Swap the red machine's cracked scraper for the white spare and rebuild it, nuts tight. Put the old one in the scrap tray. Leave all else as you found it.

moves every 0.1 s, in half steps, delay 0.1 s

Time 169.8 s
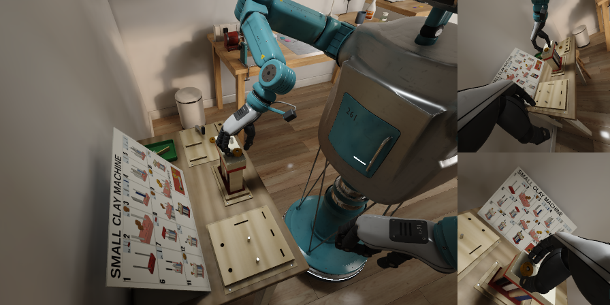C547 R503617363500600501408500462038t515520624i524573626m506573625e517546442 L556604286500600500590500457035t515488625i515419626m507457574e643570249

R498500500499412498500
R498498500498422500500e506506534
R498502500498426500500
R498504500500428500500e490542514
R498506500500428500500e482578508
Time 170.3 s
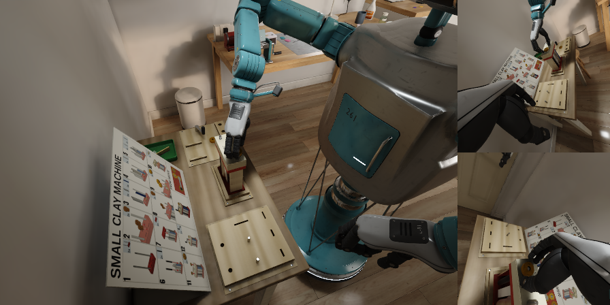C547 R504617363500600500465500406037t515520624i524573626m506573625e518549455 L556604286500600500590500457035t515488625i515419626m507457574e643571249

R498508500500420500500t500505500i500494499m500496500e479600495
R500510502500410500500e480602473
R500510500500400500500i500495500m500496500e483576449
R500506500500392500500t500504500i500496500m500496500e484542418
R500500498500394500500i500496500m500496500
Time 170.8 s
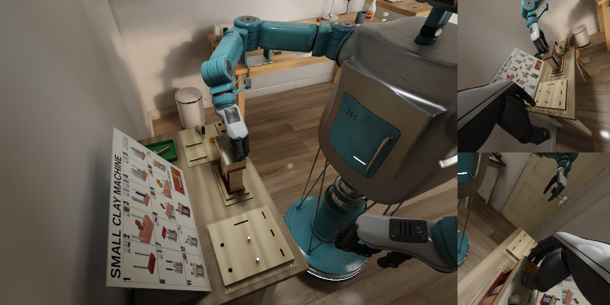C547 R503619363500600501541501409028t515525624i524567625m506569625e513571451 L556604286500600500590500457035t515488625i515419626m507457574e643570249

R500498498500434500500t500503500i500495500m500496500
R500500498500476502500t500499500i500501500m500496500
Rm500496500
Rt500501500i500499500m500501500
R500502500502512500500t500506499i500496499m500499499
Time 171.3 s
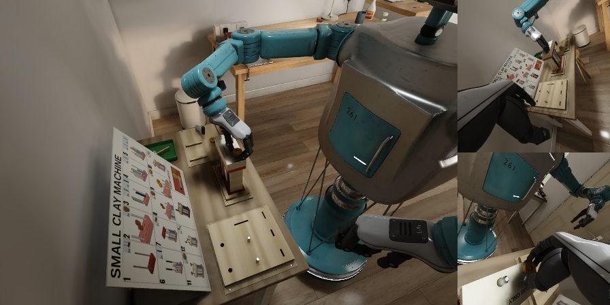C547 R503619363500600500580500439024t515525624i524566625m506564625e512574438 L556604286500600500590500456035t515488625i515419626m507457574e643570249

R498502501502554500500t500509498i500495499m500498499
R498500501501594502500e509480584
R500500502500604502500i499496499m500497499
R500500500498598500500t502508499i499494499m500496499e515458567
R500500500498590500500t503510498i498493499m499494498
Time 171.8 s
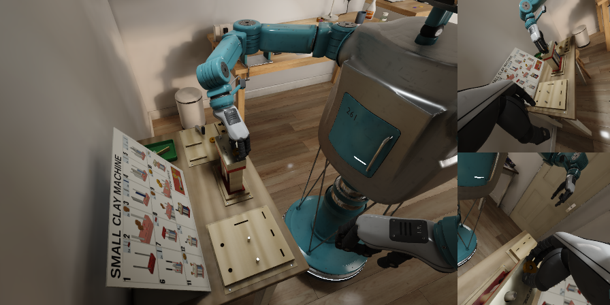C547 R503619363499600501536502407022t514528624i524564625m507565625e514571451 L556604286500600500590500457035t515488625i515419626m507457574e643570249

R500500502498584501500t503512497i498493498m499494498
R501502502498580500500t503514496i498492497m500493497
R502502500500582500500t502514496e500488498
R500500500500588500500
R500500500500594500500
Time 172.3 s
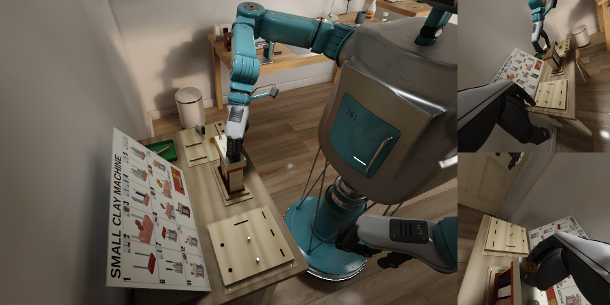C547 R503619363499600501460501408020t515529624i524564625m506564625e516562457 L556604285500600500590500457035t515488625i515419626m507457574e643570249

R500500500500604500500
R500502500500614500500
R500500500500620502500e491492391
R500500500501620502500
R500500500502620500500e511476383
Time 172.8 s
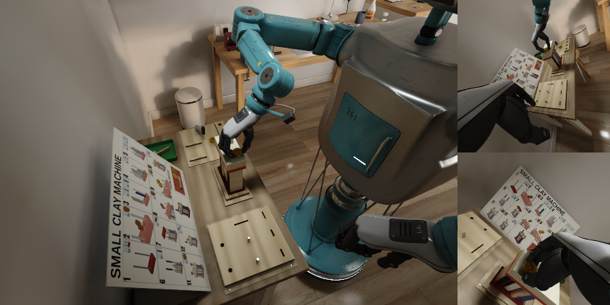C547 R503619363500600500402500481020t515528624i524564625m507564625e513561439 L556604286500600500590500457035t515488625i515419626m507457574e643570249

R500500500502620500500e524454389
R500500502502622500500e533452393
R500500500502616500500t502512497i499494498m499495498e534468409
R500498500502576500500t501504499i500498499m500498499
R502496500502530500500t500499500i500501500m500501500
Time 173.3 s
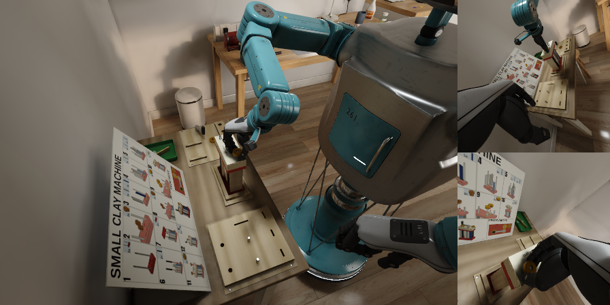C547 R503620363500600500438500578021t515528624i524564625m507563624e519552412 L556604285500600500590500457035t515488625i515419626m507457574e643570249

R502494500500506500500t500499500i500501500e506488493
R500492500500496500500t500499500i500502500m500502500e508478500
R500490500500456500500t500498500i500503500m500503500e506462520
R500490500500410498500t501495500i500506500m500506500e495462554
R500490502500386498500i500506500m500506500e488472579
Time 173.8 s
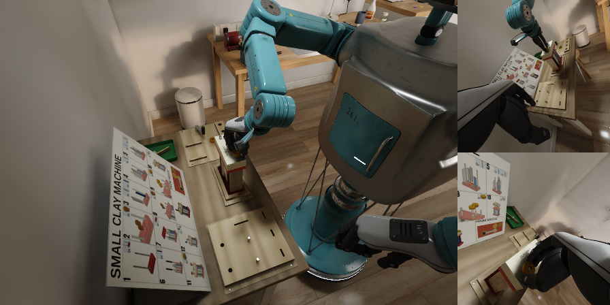C547 R503618363499600500439499579026t514525624i524566625m507566625e521548411 L556605285500600500590500457035t515488625i515419626m507457574e643570249

R501498502500382498500i500505500m500505500e484486593
R500498500500382500500
R502500500500382500500
R502500500500382498500e497512610
R500502500500382498500
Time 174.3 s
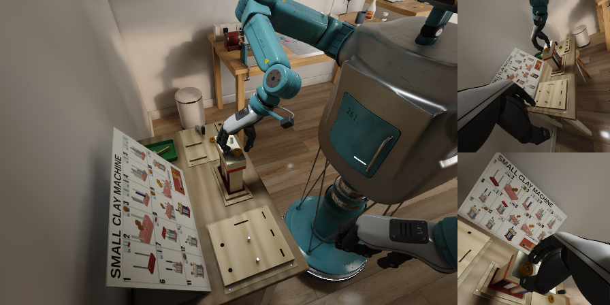C547 R503617363499600501401500483037t515521624i524573625m507573625e517544436 L556604286500600500590500457035t515488625i515419626m507457574e643570249

R498500500500394500500e506518581
R498500501500410498500
R498500500499418498500
R498502500499422498500
R498504500500426500500e490544514
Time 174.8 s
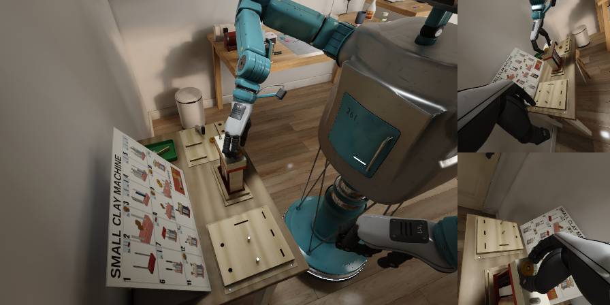C547 R504617363500600501455501411037t515521624i524573625m507573625e518549455 L556604286500600500590500457035t515488625i515419626m507457574e643570249

R499506498500426500500t500501500e483576504
R500508498500418500500t500505500i500496500m500496500e479602491
R500510502500408500500e481598469
R500510502500400500500t500504500
R500506500500390500500t500504500i500497500m500496500
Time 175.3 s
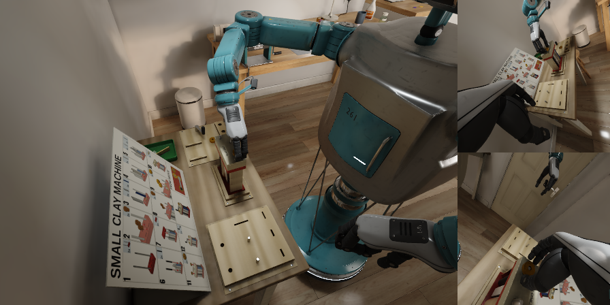C547 R503619363500600501526501404031t515524624i524570625m507570625e514569454 L556604286500600500590500457035t515488625i515419626m507457574e643570249

R500500498500400500500i500497500
R500500498500442500500t500503500i500497500m500496500
Rt500499500i500497500m500496500
R500500500i500497501m500496501
Ri500497500m500501500
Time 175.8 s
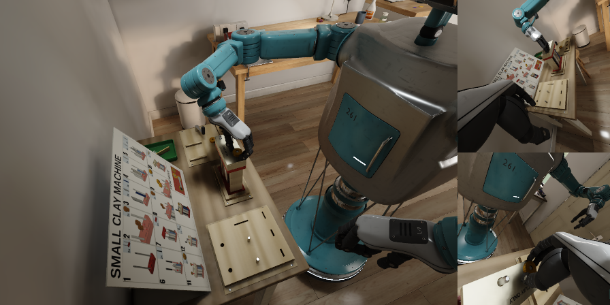C547 R503619363501600500579499439024t516527624i524566625m507566625e512574438 L556604286500600500590500457035t515488625i515419626m507457574e643570249

R498500500501518502500i500496500
R498502500501564502500i500494500e506488563
R500500502500598502500t500505499i499498499m500496499
R500500502498602501500t500510498i499496498m499493499e514468581
R498500500498596501500t501515496i498494497m499491498
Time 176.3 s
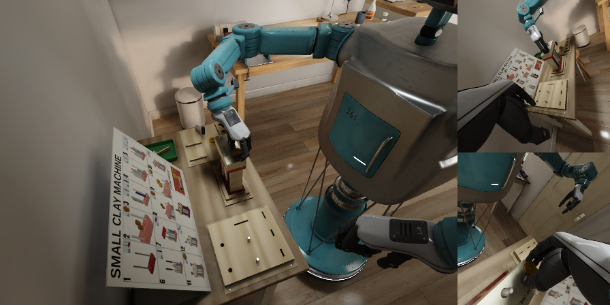C547 R504619363499600502550502413023t515526624i524563626m507566625e513572448 L556604286500600500590500457035t515488625i515419626m507457574e643570249

R496500499498592501500t501514496i499493498e514454544
R498500501498586501500m500492497
R500500502498582500500e505480512
R498500501498586500500t500512497
R498500501500590502500
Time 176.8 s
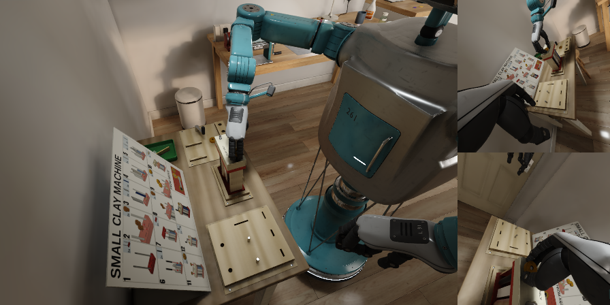C547 R504619363499600501470501404019t516529624i524562625m506565625e516563458 L556604285500600500590500457035t515488625i515419626m507457574e643570249

R498500501500596502500
R498500501500608502500
R498500501500616500500
R498500501500620502500e493496391
R499500504500620502500e502488387
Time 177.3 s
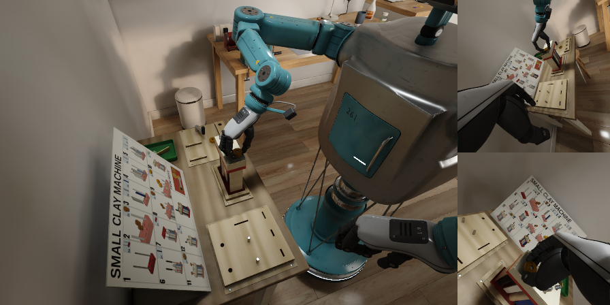C547 R503619363500600500406500467020t516529624i524562625m506565625e513562443 L556605285500600500590500457035t515488625i515419626m507457574e643570249

R499502504500620500500e518454387
R499500504502620500500e527450393
R501500504501620502500t499513496e534458401
R501500502500604502500t499509498i499496499m500495498e531472421
R501496502500560502500t500502500i500499500m500499500
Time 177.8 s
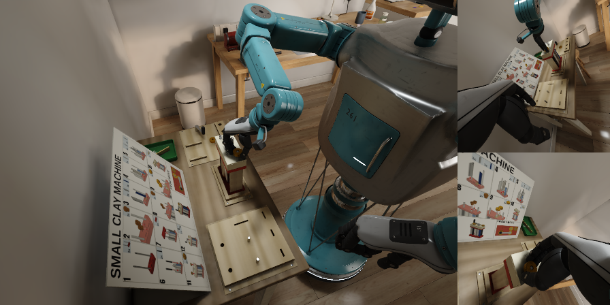C547 R503620363499600501428499569019t516528624i524562625m506564625e518553415 L556605285500600500590500457035t515488625i515419626m507457574e643571249

R501496502500520500500t501499500i500501500m500501500
R501494502t501499500i500502500m500501500
R500492500500484500500t500499500i500502500m500502500
R500488500500440500500t499499500i500502500m500503500
R500488500500400498500t499494500i500509500m500507500e491466564
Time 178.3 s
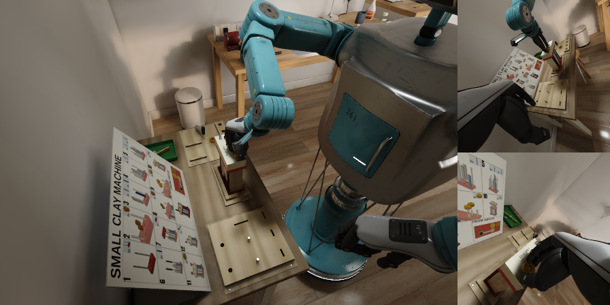C547 R503618363499600501446499584025t517525624i525565625m506566625e520551410 L556604286500600500590500456035t515488625i515419626m507457574e643570249

R500492500500384498500i499508500e491464582
R500498500500382498500t499496500m500505500e490476594
R500502500500382498500
R500500500500382498500
R502500500500382498500e499512611
